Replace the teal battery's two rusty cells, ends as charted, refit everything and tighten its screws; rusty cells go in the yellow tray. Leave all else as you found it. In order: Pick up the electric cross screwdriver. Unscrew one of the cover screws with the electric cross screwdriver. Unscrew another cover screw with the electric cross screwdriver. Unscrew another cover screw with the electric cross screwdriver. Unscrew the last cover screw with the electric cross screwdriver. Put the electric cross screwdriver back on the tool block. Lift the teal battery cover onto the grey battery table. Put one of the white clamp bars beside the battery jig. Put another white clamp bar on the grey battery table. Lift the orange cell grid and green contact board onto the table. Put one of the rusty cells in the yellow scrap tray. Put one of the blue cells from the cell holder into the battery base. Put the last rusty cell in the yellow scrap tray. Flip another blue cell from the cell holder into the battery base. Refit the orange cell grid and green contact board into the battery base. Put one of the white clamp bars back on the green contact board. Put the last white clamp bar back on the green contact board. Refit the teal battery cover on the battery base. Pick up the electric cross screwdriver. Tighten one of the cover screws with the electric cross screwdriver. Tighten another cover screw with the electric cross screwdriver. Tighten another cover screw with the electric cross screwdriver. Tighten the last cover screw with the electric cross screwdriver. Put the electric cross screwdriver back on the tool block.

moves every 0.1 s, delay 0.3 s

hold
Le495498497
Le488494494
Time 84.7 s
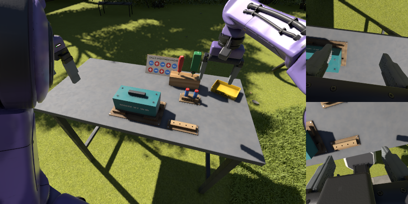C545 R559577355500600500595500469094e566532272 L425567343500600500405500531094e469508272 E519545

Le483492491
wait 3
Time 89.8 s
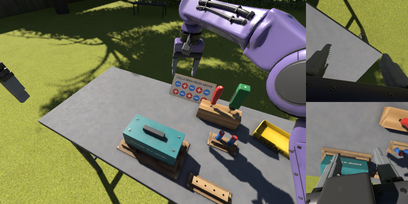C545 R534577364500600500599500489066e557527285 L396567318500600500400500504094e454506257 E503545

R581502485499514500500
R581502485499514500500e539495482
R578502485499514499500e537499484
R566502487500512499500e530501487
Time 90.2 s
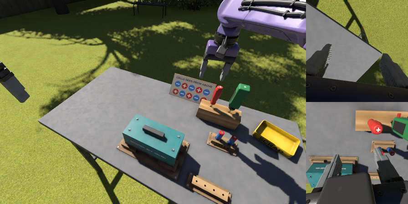C545 R561578360500600501596501473066e572519277 L396567318500600500400500504094e454506258 E503545

R551502490500509499500
R529500494
R513500498
hold
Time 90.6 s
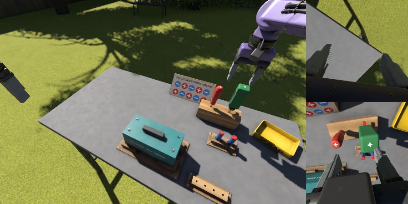C545 R586579355500600500591500458066e584518272 L396567318500600500400500504094e454506258 E503545

R500500500
hold
R500502500
R501513501
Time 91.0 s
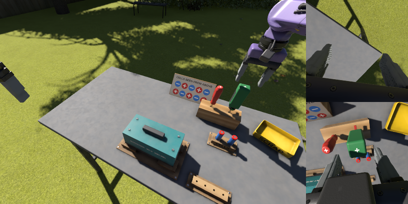C545 R592578354500600500590500456066e587518270 L396567318500600500400500504094e454506258 E503545

R501527502499500501500
R501545502
R501555501
R501553500
R500542500
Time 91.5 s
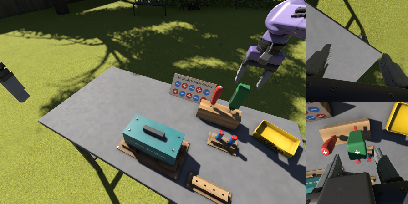C545 R592582354500600500590500456066e588519271 L396567318500600500400500504094e454506258 E503545

R500525500
hold
hold
hold
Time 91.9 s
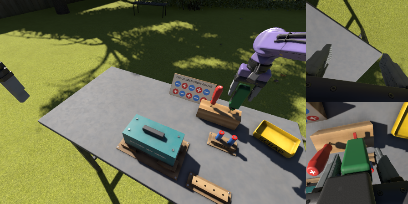C545 R592599355499600499590500456066e589522274 L396567318500600500400500504094e454506257 E503545

hold
R500500499500500500460
R499500499500500500460
R500500500500500500460
R500499500500500500490
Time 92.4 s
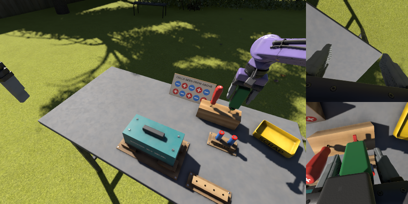C545 R592602355499600499590500456066e589523275 L396567318500600500400500504094e454506258 E503545

R500499500500500500490
R500499500500500500490
hold
hold
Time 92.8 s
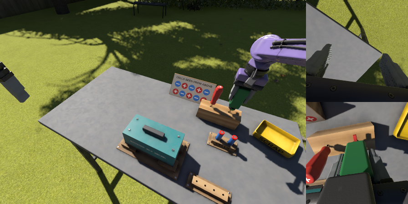C545 R592602355499600499590500456046e589523275 L396567318500600500400500504094e454506258 E503545

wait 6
R500487500
R500475500
R500459500
R500450500e498492492
R500452500
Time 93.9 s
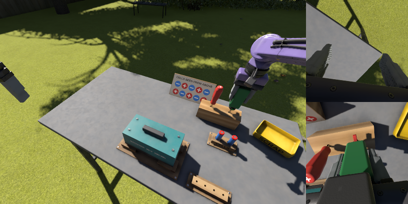C545 R592601354499600499590500456046e589522274 L396567318500600500400500504094e454506257 E503545

R500462500
R500478500
hold
hold
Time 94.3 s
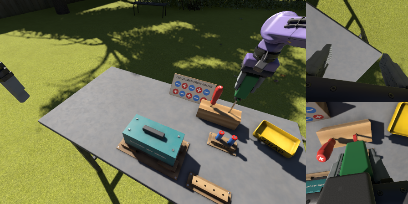C545 R592586355499600499590500456046e588520272 L396567318500600500400500504094e454506258 E503545

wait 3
R500499499
hold
R500499499
hold
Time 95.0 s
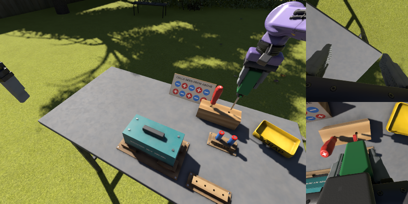C545 R592582355499600499590500456046e587519272 L396567318500600500400500504094e454506257 E503545

hold
L500501500500501499500
L504505502499504497500
L511513505498511491500
L520522508497520484500
L530530511498530476500e463499509
L539533513500538469500e453501512
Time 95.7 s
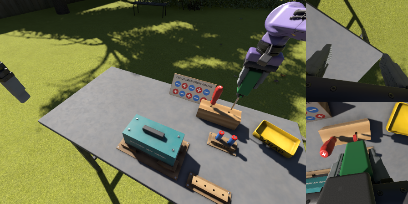C545 R592582355499600499590500456046e587519271 L396568318502600499400502506094e453506258 E503545

L548531513505543463500e445505513
L554525512510547457500e437509512
L557515510516548453500e433515510
L555502507522547451500e432520508
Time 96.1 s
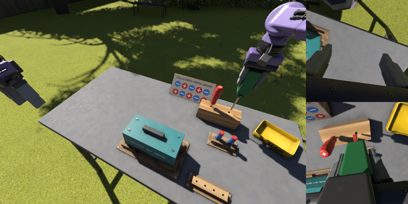C545 R592582355499600499590500456046e588519271 L407577322528596492413529540094e443506260 E503545

L549491505528543451500e435524506
L540482503531537452500
L530476501532531456500
L520475500530524462500
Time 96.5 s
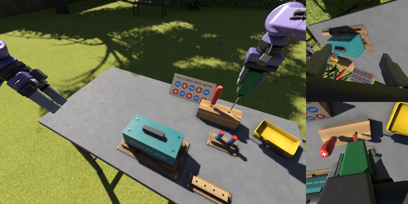C545 R592582355499600499590500456046e588519271 L426582326567572480471549582094e421510264 E503545

L512477499526517469500
L507482499519510478500
L503489499511505486500
hold
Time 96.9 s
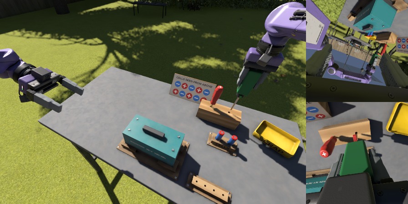C545 R592582355499600499590500456046e588519271 L436575326587541473522517596094e402519265 E503545

hold
L500500500500500500500
hold
hold
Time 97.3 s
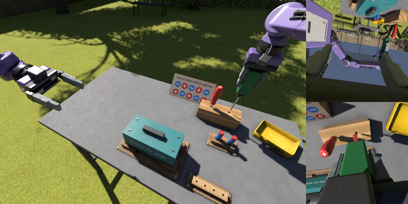C545 R592582355499600499590500456046e588519271 L437571326591531472530500596094e396524264 E503545

R488495492 L514500497
R474492483500498500500 L529500495e514489499
R456486472500497500500 L549499492e523482499
R445483464500496500500 L562499490e528480500
R437480460500496500500 L571499489e531480501
R434480459500496500500 L574500489e533482502
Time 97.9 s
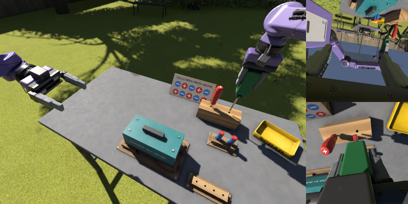C546 R589582352499600499590500456046e587517269 L441572326591531472530500595094e397522264 E503545

R433481459500496500500 L575500490e534484503
R433481459500495500500e482485469 L576500490e534486504
R433481458499495501500e498492476 L576500490e535488505
R433480458499495501500e511498485 L576500489e536490506
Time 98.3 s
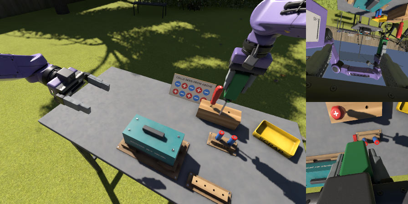C545 R569576340500600500592500460046e580509258 L463571323591531471530500595094e407516264 E503545

R434480459500496501500e514501493 L575500490e536492506
R437481461500496500500e508501497 L572500490e535494507
R447484467500497500500e501500498 L560500492e530496506
R459487474500497501500e497499500 L544500493500500500500
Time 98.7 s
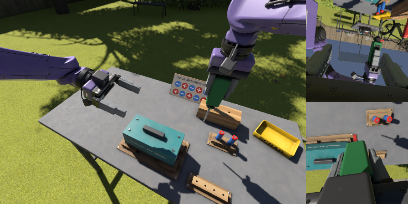C545 R547570326500600500594500465046e578505249 L489571320591531471530500595094e419511266 E503545

R475492485e497499500 L526499496
hold
R496498498
R499499500
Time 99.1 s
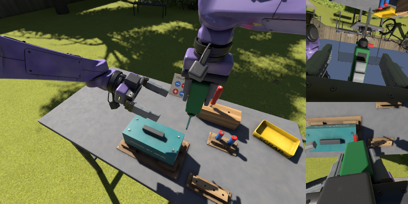C545 R529565315501600500595499469046e579505248 L510572317591531471530500595094e430510268 E503545

hold
hold
hold
L512504495
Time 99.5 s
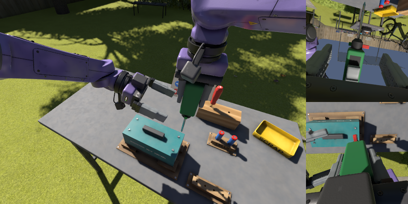C545 R525564313499600500595501470046e579505248 L513572317591531471530500595094e431510269 E503545

L524508491
L536512485
L539513483e522500502
L530511482
L516507483
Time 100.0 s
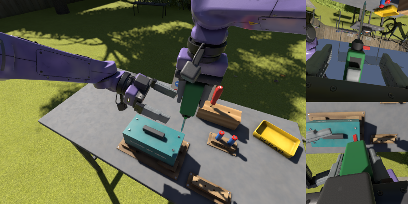C545 R526564313500600500595500470046e579505248 L516573315591531471530500595094e433510269 E503545

L503502484
L496500486
L496499490
L496499495
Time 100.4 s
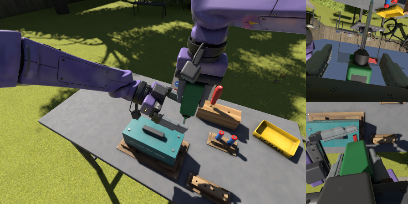C545 R525564313499600500595501470046e578505248 L527576310590531471530500595094e439510269 E503545

L488495505
R500498499 L475491514501500500500e488499497
R496493492500500499500e503500500 L455489523502500503500e482498494
R489488483e507501499 L439492527503501507500e481498492
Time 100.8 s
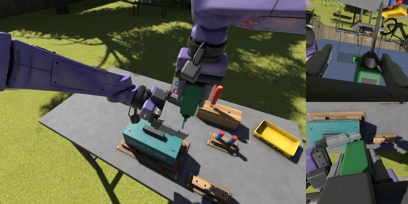C545 R525564313499600500595501470046e579505248 L526576306591531472530500595094e438509267 E503545

R484485472e511502498 L429504531506502517500e491497492
R482490468e512503499 L425516535509503526500e505497495
R487510475e519509511 L425526538511504533500e518498499
R493531486e524515525 L425530540512505536500e525501505
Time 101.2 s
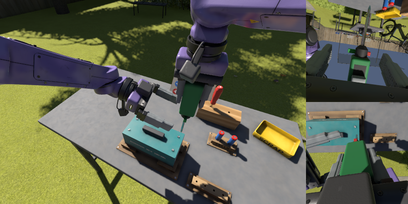C545 R524562311500600500595500470046e580505247 L514574312590534472530499595094e432508265 E503545

R498540496e524519531 L424531542513505537500e528503509
R500535500e519517527 L423531543514505536500e530505512
R500520500e511511517 L422529543515505536500e531507513
L421527541515505536500e531510515
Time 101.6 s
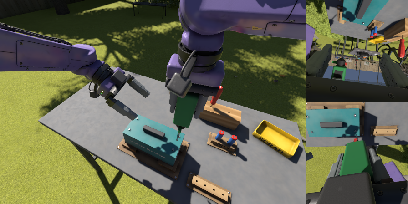C545 R520564303500600501595500470046e585508251 L489580325573564474534499594094e436508265 E503545

L421525541516505535500e531512516
L424524541516505534500
L436520536514504529500
L451515528511504523500
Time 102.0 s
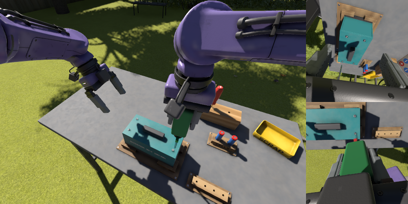C545 R519573302500600500595500470046e590512257 L462590338539590483540500592094e445510269 E503545

R500499500 L471509517507502514500
L486504508
hold
hold
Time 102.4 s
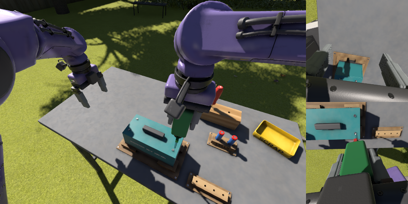C545 R519573302500600500595500470046e590512257 L440597350506600497544500590094e452514274 E503545

hold
R498503501
R496507501e500504508
R496511501e502507512
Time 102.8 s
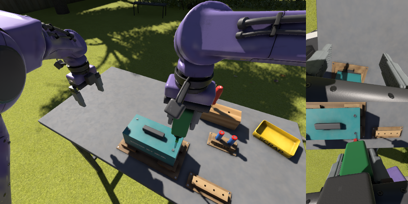C545 R519573302500600500595500470046e590512257 L436598353500600500545500589094e453515275 E503545

R498512500e505508513
R500512500e505506509
R500510500
R500508500
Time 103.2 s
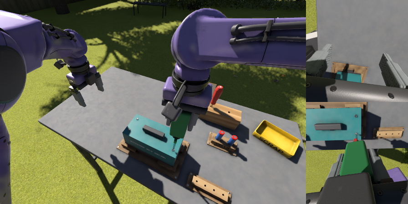C545 R518576303500600500595500470046e590513259 L436598353500600500545500589094e454515275 E503545

hold
hold
hold
hold
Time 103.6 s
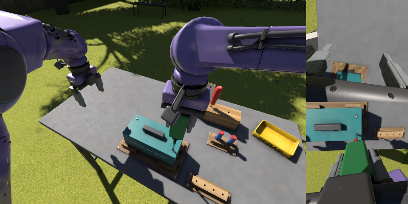C545 R518578303500600501595500470046e591515262 L436598353500600500545500589094e453515276 E503545

hold
hold
hold
hold
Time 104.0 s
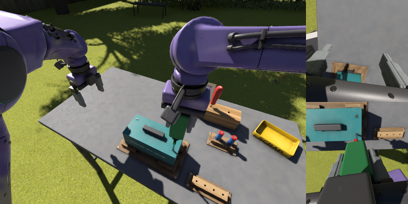C545 R518578303500600500595500470046e591515262 L436598353500600500545500589094e454515276 E503545

hold
hold
hold
hold
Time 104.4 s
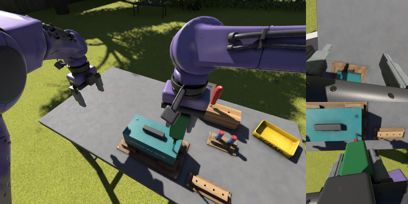C545 R518578303500600500595500470046e591515262 L436598353500600500545500589094e454515276 E503545

hold
hold
hold
hold
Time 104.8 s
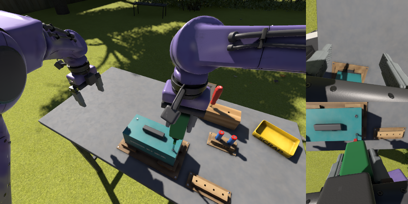C545 R518577303500600501595500470046e591515262 L436598353500600500545500589094e454515276 E503545

hold
hold
R500509501
hold
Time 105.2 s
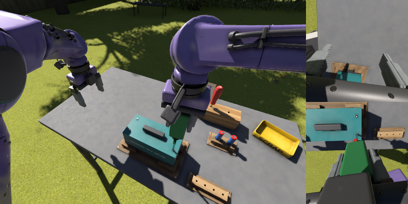C545 R518577303500600501595500470046e591514262 L436598353500600500545500589094e454515276 E503545

R500509501
hold
R501509500
hold
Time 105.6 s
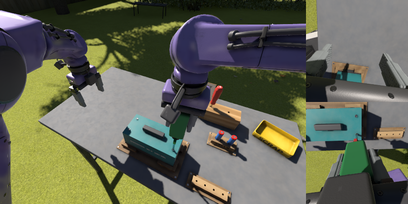C545 R518577303500600501595500470046e591514262 L436598353500600500545500589094e453515276 E503545

hold
R500509501
hold
hold
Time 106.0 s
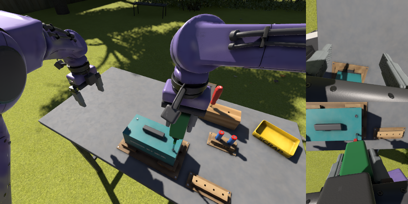C545 R518577303500600501595500470046e591514262 L436598353500600500545500589094e454515276 E503545

hold
hold
hold
hold
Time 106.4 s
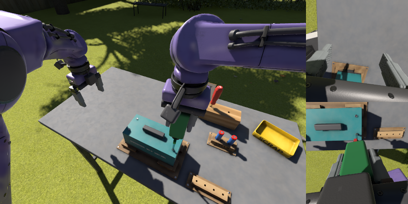C545 R518577303500600501595500470046e591514262 L436598353500600500545500589094e454515276 E503545

hold
R501505501
R501500501
R500487501
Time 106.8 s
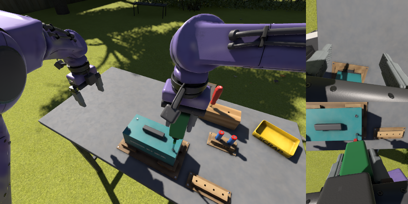C545 R518577303500600501595500470046e591514262 L436598353500600500545500589094e454515276 E503545

R497472502
R482458508e478491499
R465454516e461490509
R447462525e443493520
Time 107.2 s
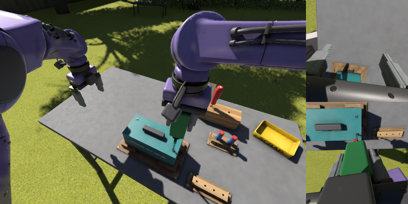C546 R518575303500600500595500470046e591514261 L436598353500600500545500589094e453515275 E503545

R436473532e432498525
R431481535e426505527
R431486535e423514526
R436499532
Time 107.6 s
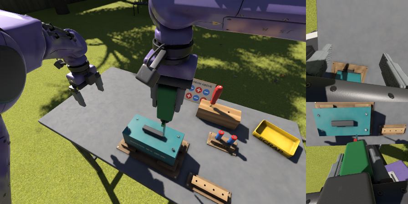C545 R507561309500600500595499470046e580511263 L436598353500600500545500589094e453515276 E503545

R443516528
R462538519
R481551510
R496549503e506507511
